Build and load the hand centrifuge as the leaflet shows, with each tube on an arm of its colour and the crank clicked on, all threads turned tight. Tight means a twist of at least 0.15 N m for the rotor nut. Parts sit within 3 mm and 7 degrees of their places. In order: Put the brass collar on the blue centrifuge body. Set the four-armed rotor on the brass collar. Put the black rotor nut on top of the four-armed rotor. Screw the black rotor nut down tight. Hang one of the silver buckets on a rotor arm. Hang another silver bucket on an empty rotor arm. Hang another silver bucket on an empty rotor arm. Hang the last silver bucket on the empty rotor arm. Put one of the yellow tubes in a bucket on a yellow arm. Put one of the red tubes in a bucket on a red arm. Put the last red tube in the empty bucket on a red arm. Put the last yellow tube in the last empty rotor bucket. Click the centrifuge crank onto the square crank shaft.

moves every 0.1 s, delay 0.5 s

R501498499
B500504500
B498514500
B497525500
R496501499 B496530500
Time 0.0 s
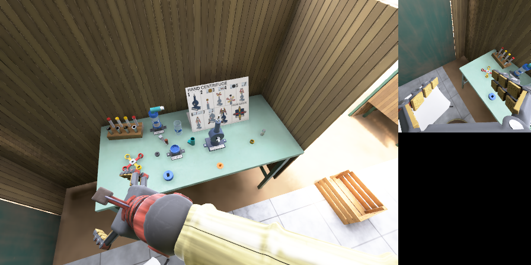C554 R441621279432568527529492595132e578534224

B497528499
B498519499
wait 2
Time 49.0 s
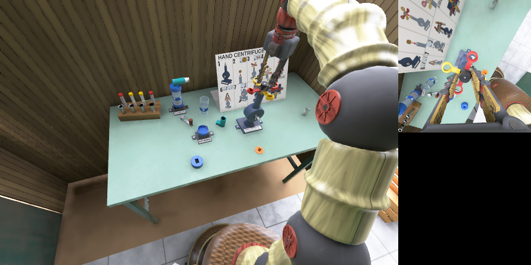C554 R567609391500600499573499432037e555541287

hold
hold
hold
R500498499500522500500
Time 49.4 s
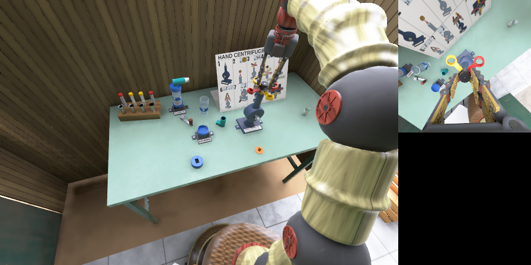C554 R566609391500600499591500460031e555541287

R500498499500545500500
R500498499500555500500
R500498499500556500500
R500498499500556500500
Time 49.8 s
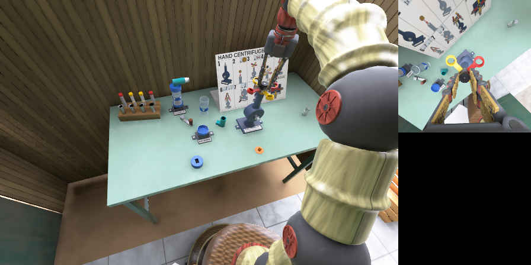C554 R567609391499600499591500459028e555541287

R500499499499555500500
R500499499499555501500
R500498499500556501500
R500498499500556500500
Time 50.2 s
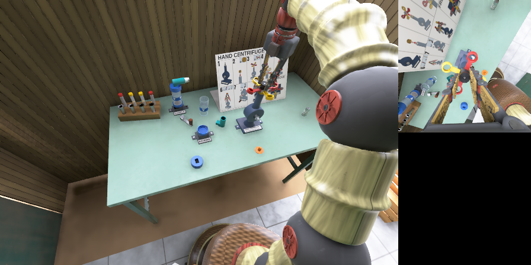C554 R566609391500600499559500419028e554541287

R500498500500555500500
R500498500500555500500
R500498500500556501500
R500498500500556500500
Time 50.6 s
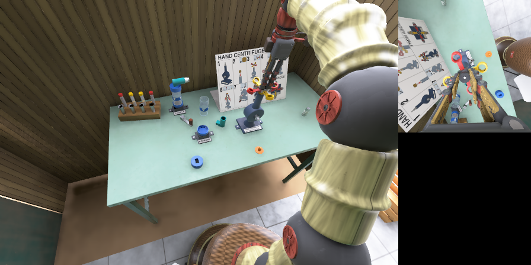C554 R567609391500600499482499402027e555541287

R500498500500556500500
R500498500500556500500
R500499500501556500500
R500499500501555500500
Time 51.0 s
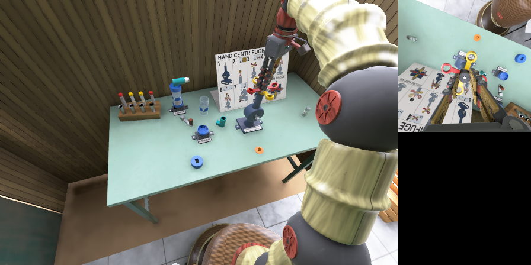C554 R567609391500600499416499446027e554541287

R501499500500555500500
R501499500500556500500
R501499500500556500500
R501499500500556500500
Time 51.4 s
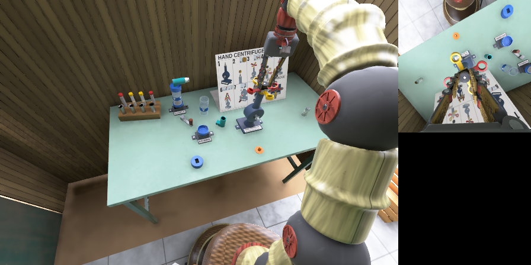C554 R566609391499600498403500525027e555541288

R501499500500556500500
R501499499500555500500
R501499499500555500500
R501499499499556500500
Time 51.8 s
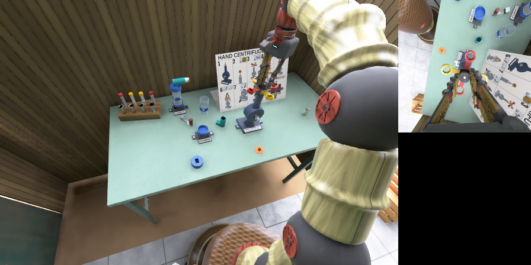C554 R566609391499600499451501587027e555541287

R501499499499556500500
R501499499500555500500
R501499499500552500510
R501499499500535500500
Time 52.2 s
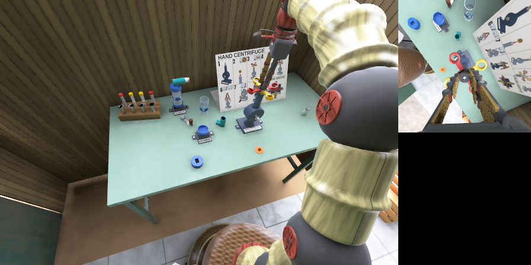C554 R567609391499600499530501595027e555541287

R501499499500516500500
R501499499500505500500
R501499499500497500500
R500499499500477500500
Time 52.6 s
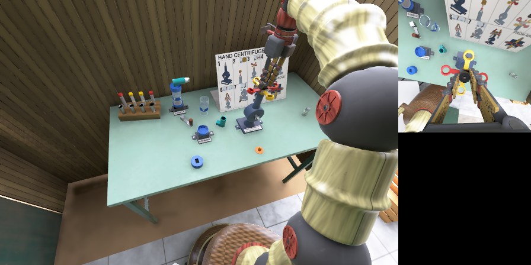C554 R567609391499600499590501543027e555541287

R500499498501457500500
R501498498501447501500
R501497498501445501500
R501498499500445500500
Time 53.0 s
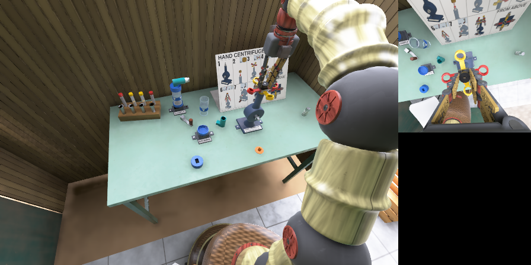C554 R567609391499600499599501511029e555541287

R501499499500445500500
R501499499501445500500e501499505
R501498498501445500500
R501498497501445500500
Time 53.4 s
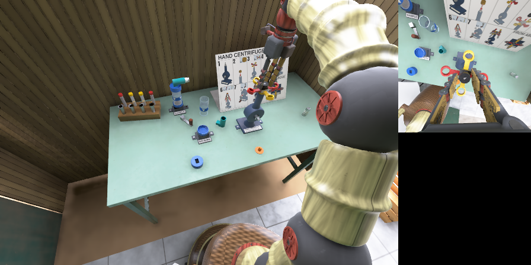C554 R566609391499600499581501559037e555541286

R501499498500445500500
R501499499500445500500
R501499499500445500500
R501498499501445500500
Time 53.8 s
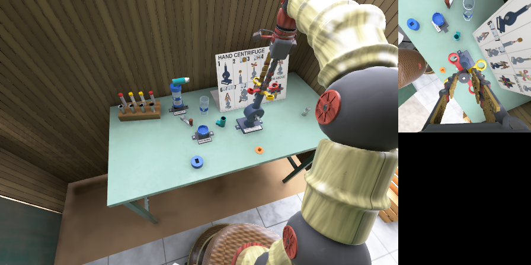C554 R566610391499600499512501599037e555541287

R501498499501445500500
R501498498500445500500
R500499498500445500500
R500498499500445500500
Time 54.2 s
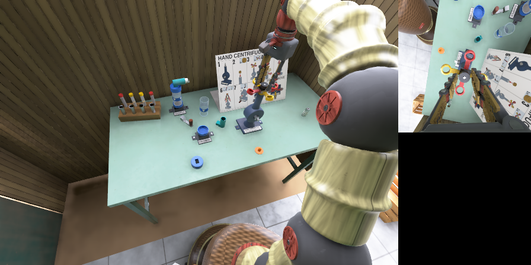C554 R567610391499600499436500577037e555541287

R501498499501445500500
R501498499501445501500
R501499498500445501500
R501499499500445500500
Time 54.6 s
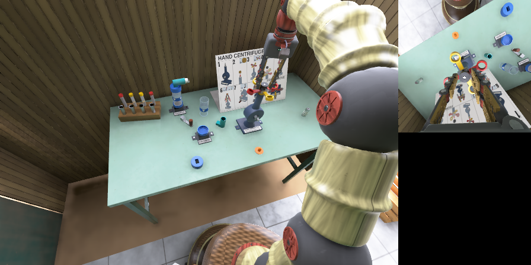C554 R567610391500600499400500506037e555541287

R501499499501445500500
R501498498501445500500
R501498498501445500500
R501498499501445500500
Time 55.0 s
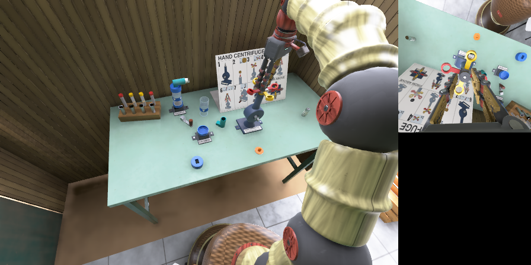C554 R566610391499600499428499431037e555541286

R500498499501445500500
R501498498500445500500
R501498498500449500480
R501499499501466500500
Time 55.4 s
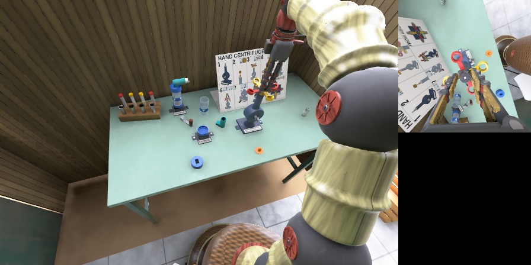C554 R567610391499600499501499400037e555541287

R500499499501484500500
R500498498500495500500
hold
R500498499500500501500
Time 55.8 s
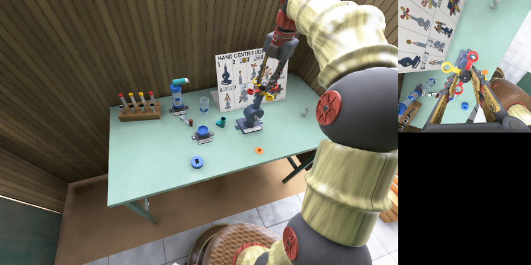C554 R566610391500600499573500432037e555541287

hold
hold
hold
R501498499500523500500
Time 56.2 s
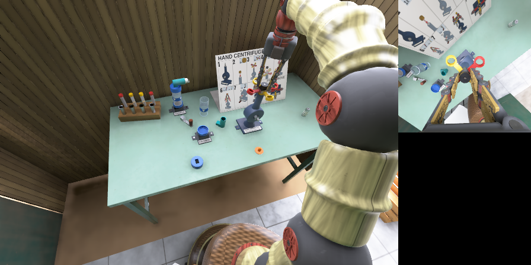C554 R567610391500600499591500459028e555541287

R500498499500545500500
R500498499500554500500
R500498499500555500500
R500498499500556500500
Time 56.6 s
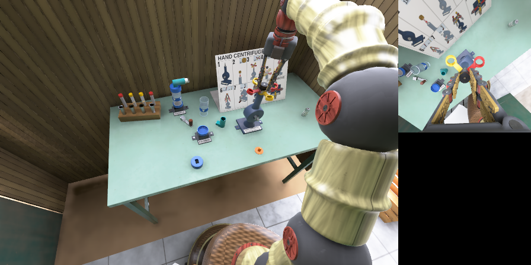C554 R566610391499600499591500460027e554541287

R500498499500556500500
R500498499499555500500
R500498499499555500500
R500498499500555500500
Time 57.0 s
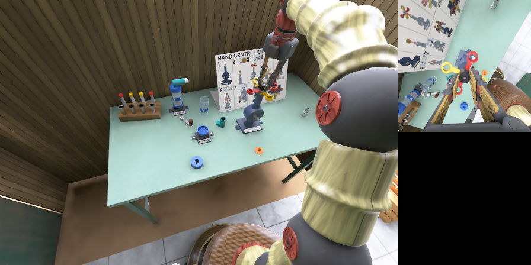C554 R566610391499600499559500419026e554541287

R500498499500555500500
R500498500500556500500
R500498500500556500500
R500498500500555500500
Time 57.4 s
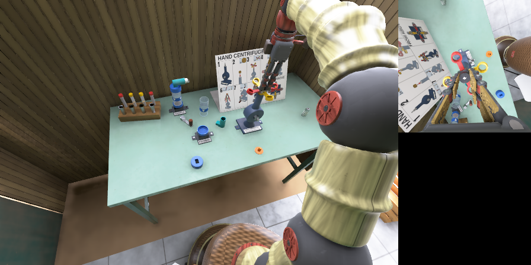C554 R567610391500600499482499402026e554541287

R500498500500555500500
R500498500500555500500
R500498500500555500500
R500498500500556500500
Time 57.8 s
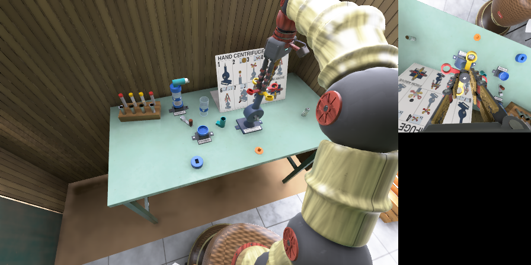C554 R567610391500600499416499446026e554541287

R501498500500556500500
R501498500500555500500
R501498500500555500500
R501498500500556500500
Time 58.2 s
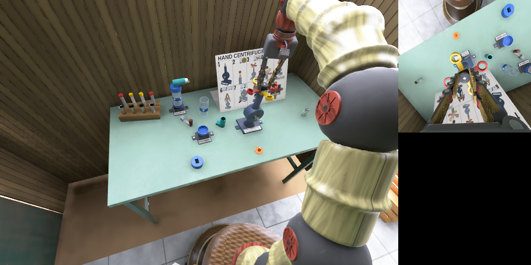C554 R567610391500600499403500524026e554541287

R501498500500556500500
R501498500500555500500
R501498500499555500500
R501498500499555500500
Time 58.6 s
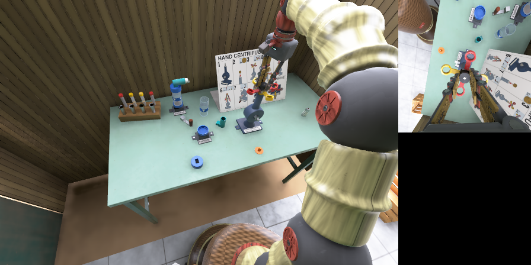C554 R566610391500600499451501587026e555541287

R501498499499555500500
R501498499500556500500
R501498499500552500510
R501498499500535501500
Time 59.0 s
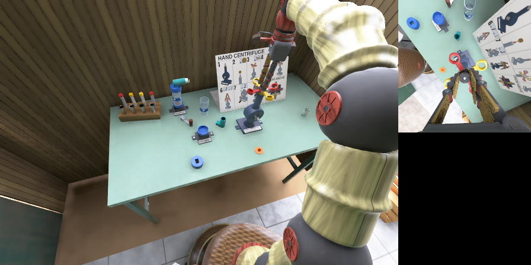C554 R566611391500600500531501595026e555541287

R501498499500516501500
R501498499500505500500
R501498498500497500500
R501498498500477500500
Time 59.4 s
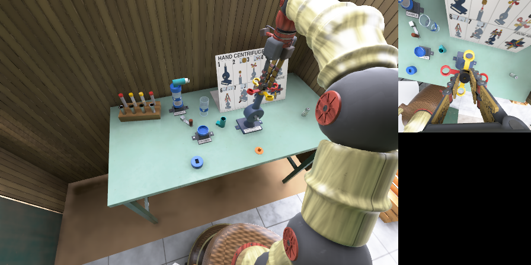C554 R566611391500600499590501543026e555541287

R501498498500457500500
R501498499500447500500
R501499499501445500500
R501499498501445501500
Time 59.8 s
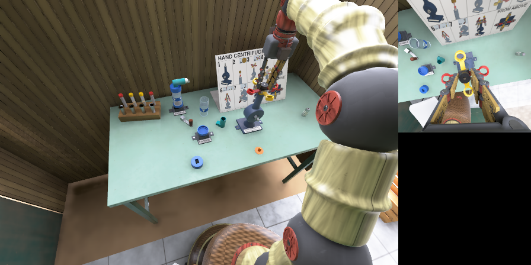C554 R566610391499600499599501511037e555541287

R501498498500445501500
R501498498500445500500
R500499499501445500500
R500499498501445500500
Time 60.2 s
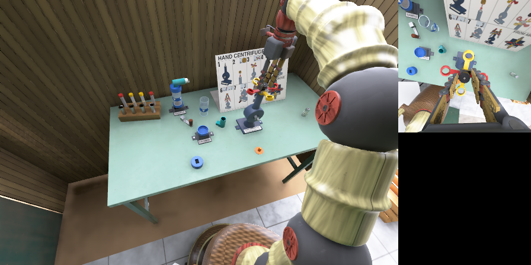C554 R567610391500600499580501559036e555541287

R501498498501445500500
R501498499500445500500
R501498499500445500500
R501498499500445500500
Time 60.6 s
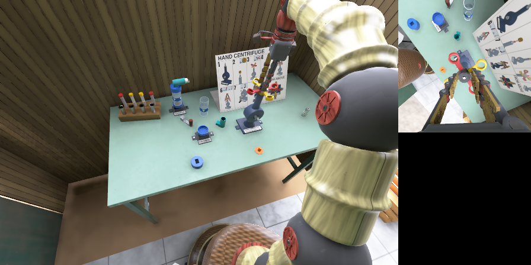C554 R567610391499600499512501599036e555541287

R501498498501445500500
R501498498501445500500
R501498498500445500500
R501499499500445500500
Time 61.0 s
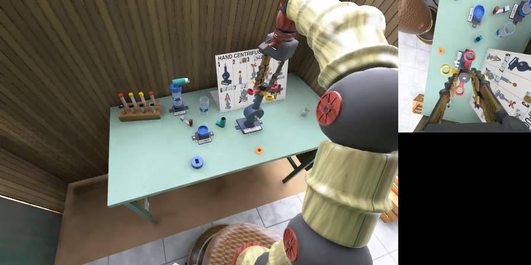C554 R566610391499600499436500577036e555541287

R501499500500445501500
R501499499501445501500
R501498498501445500500
R501498497501445500500
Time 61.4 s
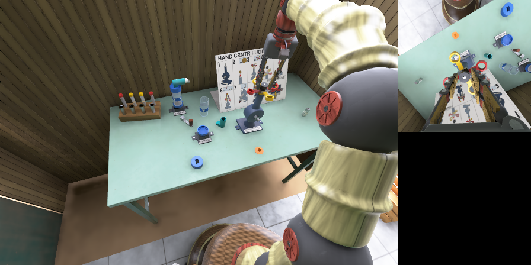C554 R567610391500600499400500505036e555541286

R500498498501445500500
R501499499501445500500
R501498499500445500500
R501498499500446500500
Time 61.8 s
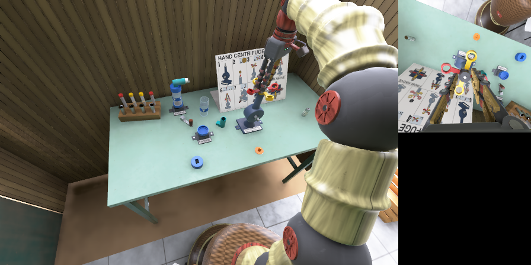C554 R567611391499600499428498431036e555541287

R500498499501446500500
R500499498501445500500
R501498498501448500481
R501498499500465500500
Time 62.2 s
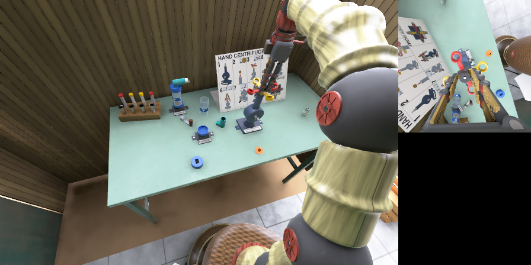C554 R567611391499600499501499400036e555541286

R501498499500484500500
R501499499500495501500
hold
hold
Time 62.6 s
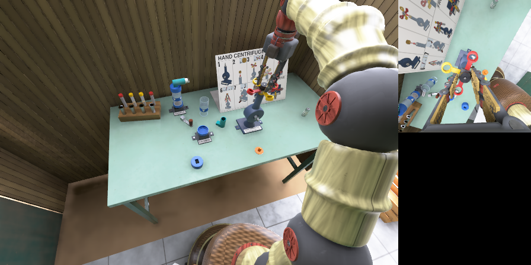C554 R566610391500600499573500432036e555541286

hold
hold
R501498498500523499500
R501498498500545499500
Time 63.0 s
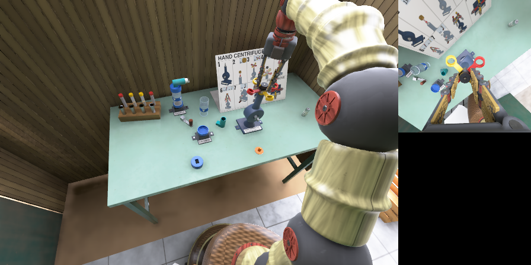C554 R567610391499600499591500460029e555541287

R500498498500554500500
R500498498499555500500
R500498498499555500500
R500498498499555500500
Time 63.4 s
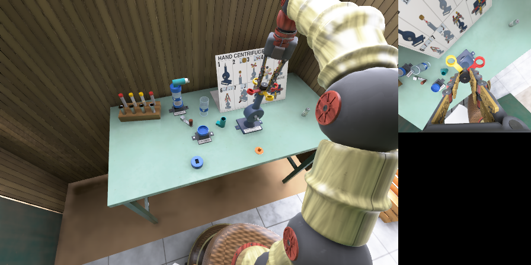C554 R567610391499600499591501460027e555541287

R500498499499555500500
R500498499499555500500
R499498499499555500500
R499498499500555501500
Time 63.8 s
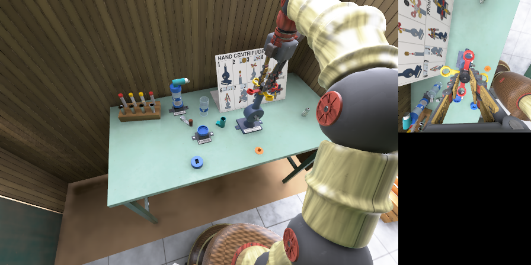C554 R567611391499600500541500409027e554541286

R499498499500555501500
R499498500500556501500
R499498500500556501500
R499498500500555501500
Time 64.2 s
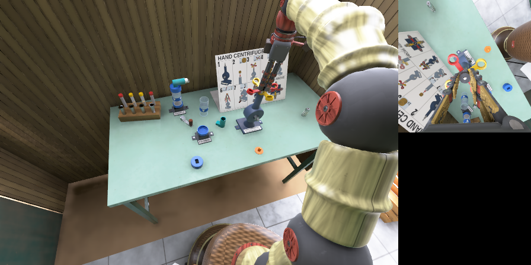C554 R567611391500600499462499408027e554541287

R500498500500555500500
R500498500500555500500
R500498500500555500500
R500498500500555500500
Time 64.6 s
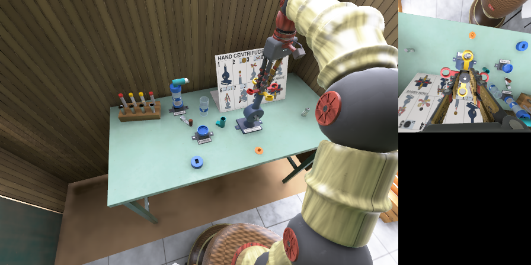C554 R567611391500600499406499465027e554541287

R500498501500555500500
R500498500500555500500
R501498500500555500500
R501498500500555500500
